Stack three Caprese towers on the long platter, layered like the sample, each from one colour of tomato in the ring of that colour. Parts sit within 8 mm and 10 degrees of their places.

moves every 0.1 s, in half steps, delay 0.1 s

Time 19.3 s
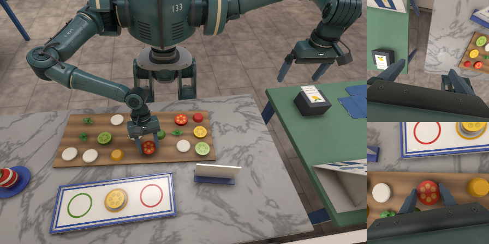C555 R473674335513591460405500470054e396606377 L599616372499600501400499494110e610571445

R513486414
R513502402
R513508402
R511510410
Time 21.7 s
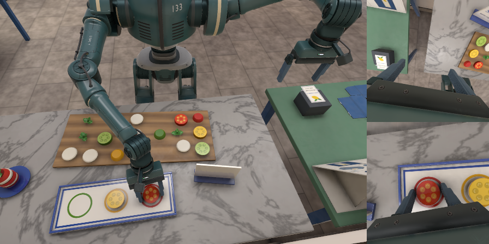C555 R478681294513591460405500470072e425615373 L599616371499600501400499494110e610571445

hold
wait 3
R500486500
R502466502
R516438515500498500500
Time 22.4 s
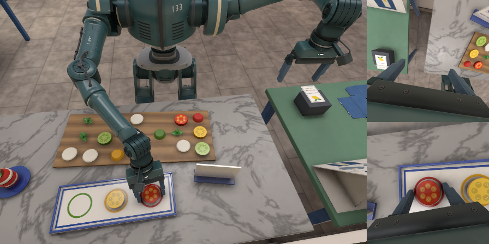C555 R479677294513591459405500470073e424614372 L599616371499600501400499494110e610571445

R531422529500496500500
R549414544500492500500
R560418554500490500500
R568426562500488500500
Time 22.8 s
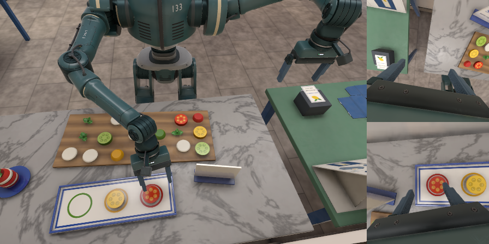C555 R487661302514590460406500466073e421605371 L599616372499600501400499494110e610571445

R574436568502488500500
R580460575502488500500e526468501
R586482579502488500500
R587498581500486500500
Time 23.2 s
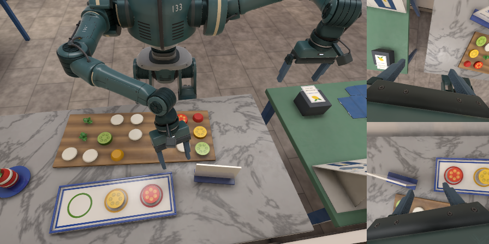C555 R504652317518591461409500458073e426598371 L599616372499600501400499494110e610571445

R587504581500486498500
R584520577500486500500
R576540570502488500500
R554570550502492500500
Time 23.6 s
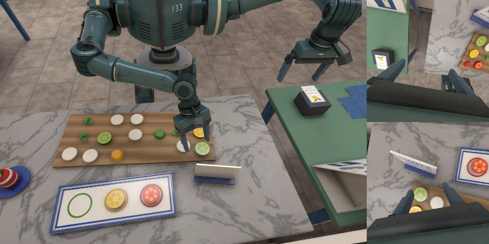C555 R521656333521591463414500449073e437600372 L599616372499600501400499494110e610571445

R529592529500496500500
R514590514
R508574508500498498500
R504550502
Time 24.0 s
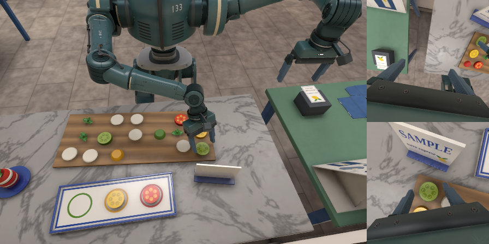C555 R525674338523591464415500447073e441609373 L599616372499600501400499494110e610571445

R500530502
R500514500
hold
R500500500
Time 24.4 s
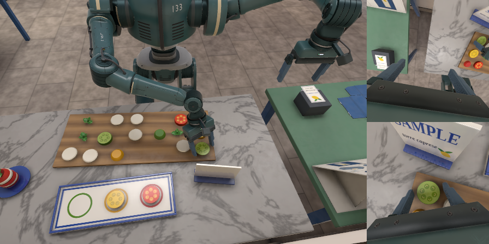C555 R526677338523591464415500447073e442611374 L599616372499600501400499494110e610571445

hold
hold
R500504500500500502500
R500510502
R500512504
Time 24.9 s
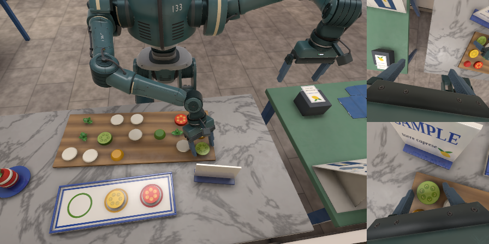C555 R525678338522591464415500447073e442612374 L600616372499600501400499494110e610571445

R500510502
hold
hold
hold
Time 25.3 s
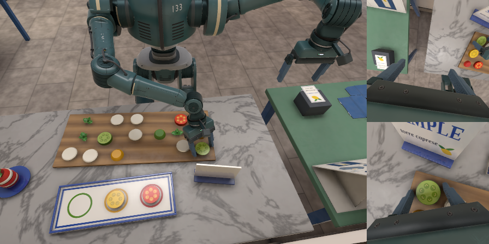C555 R525679338522591464415500447073e442612374 L599616372499600501400499494110e610571445

R500500500500500500481
hold
hold
hold
hold
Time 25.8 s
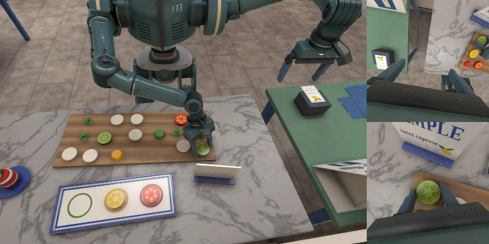C555 R525679338522591464415500447056e442612374 L599616372499600501400499494110e610571445

hold
hold
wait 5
R500486500
R500468500
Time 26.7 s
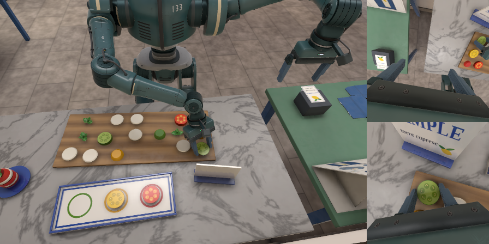C555 R525679338522591464415500447054e442612374 L599616371499600501400499494110e610571445

R498438498
R492416496500502500500
R478402489500504500500
R459406479500508500500
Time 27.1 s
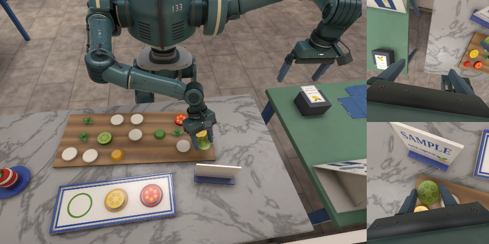C555 R523663337522591464415500448054e439604373 L600616372499600501400499494110e610571445

R435426466500512500500
R415454457502514500500
R404482451502516500500
R400500451500518500500
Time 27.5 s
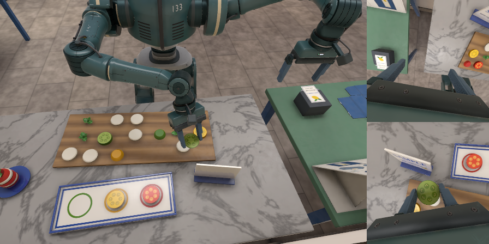C555 R505652328518591462409500458054e425598371 L599616372499600501400499494110e610571445

R400514451500518500500
R400522451500518500500
R400526451500518502500
R400528451500518502500
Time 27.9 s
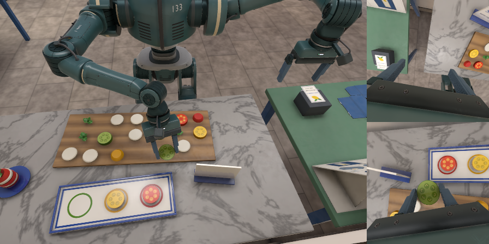C555 R486656319513591460405500469054e411600373 L599616371499600501400499494110e610571445

R400530451500518500500
R400530451500516500500e450508512
R399528453500516500500
R402526451498518500500
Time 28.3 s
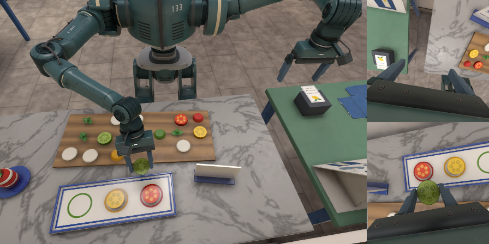C555 R466661309509591459402500480054e401602375 L599616371499600501400499494110e610571445

R399530453500518502500
R400528451500518502500
R401528453500518500500
R401528453498516500500
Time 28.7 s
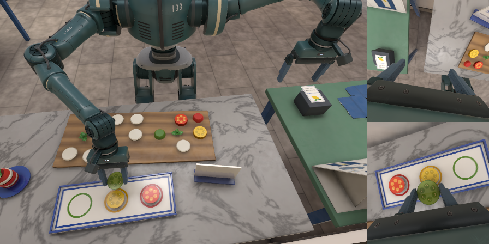C555 R445668299503591458400500493054e395606378 L599616372499600501400499494110e610571445

R405526455498516500500
R413524459500516500500
R437516470500512500500
R461510481
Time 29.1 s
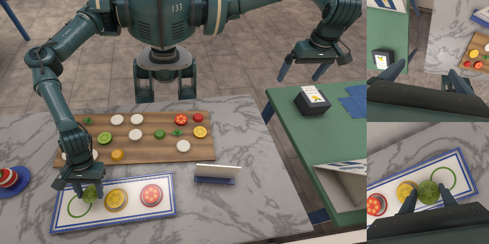C555 R427673290499591458400500504054e393609378 L599616371499600501400499494110e610571445

R482504489498502500500
hold
R500500500
hold
R498500500
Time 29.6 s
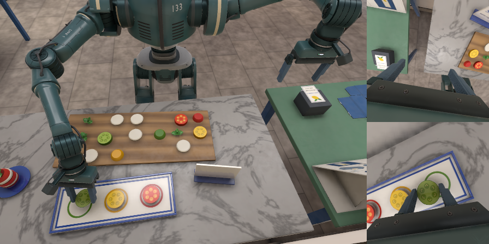C555 R425673289498591458400500505054e393610379 L599616372499600501400499494110e610571445

R490502496
R478506489
R472516485
R472522487500500502500
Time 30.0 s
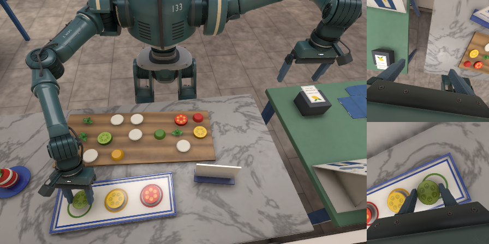C555 R421675287498591458400500505054e394611379 L599616372499600501400499494110e610571445

R478526491
R488522494
R496518498
R500512500
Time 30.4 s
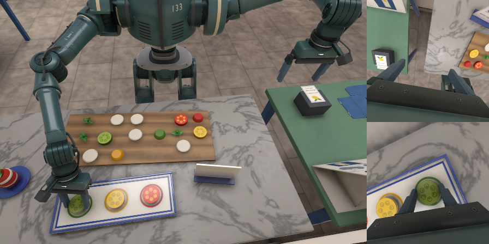C555 R418679286498591458400500505054e395613378 L599616372499600501400499494110e610571445

R500506500
R500502500500502500519
hold
hold
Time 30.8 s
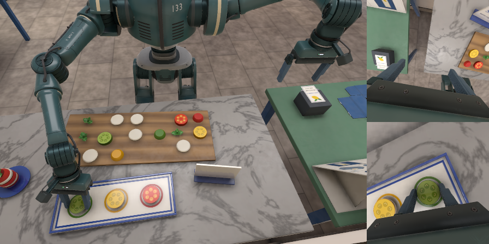C555 R418680286497591458400500505065e395614378 L599616372499600501400499494110e610571445

hold
hold
hold
R500486500
R500472504500498500500
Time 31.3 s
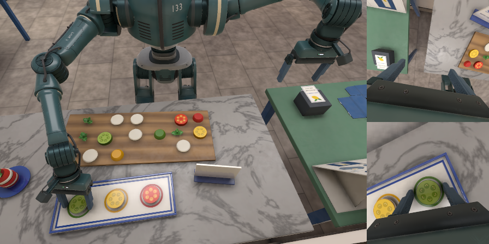C555 R419680286497591458400499505073e395613378 L599616372499600501400499494110e610571445

R499456524500490500500
R496452552502482500500
R495462580502472500500
R495482598500466498497e404476563
